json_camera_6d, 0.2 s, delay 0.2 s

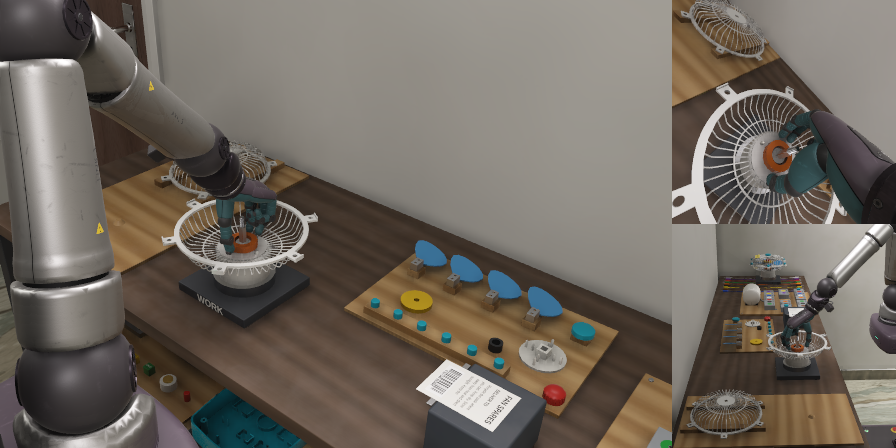R -156 20 1200, -3 86 51, 46 -44 77, 57, tips 15 11 124, 24 82 126, 6 83 125, -10 40 66, -22 39 59. Base. Camera 751, 3 -86 -52
{"arm": {"position": [-0.156, 0.020, 1.200], "rotation": [-0.887, -0.261, 0.381, 0.461, -0.442, 0.770], "gripper": 0.057, "thumb": [0.015, 0.011, 0.124], "index": [0.024, 0.082, 0.126], "middle": [0.006, 0.083, 0.125], "ring": [-0.010, 0.040, 0.066], "little": [-0.022, 0.039, 0.059]}, "base": [0.000, 0.000, 0.000]}

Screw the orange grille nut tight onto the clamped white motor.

{"arm": {"position": [-0.155, 0.018, 1.199], "rotation": [-0.993, -0.087, 0.080, 0.113, -0.507, 0.854], "gripper": 0.057, "thumb": [0.015, 0.011, 0.124], "index": [0.024, 0.082, 0.126], "middle": [0.006, 0.083, 0.125], "ring": [-0.010, 0.040, 0.066], "little": [-0.021, 0.039, 0.059]}, "base": [0.000, 0.000, 0.000]}
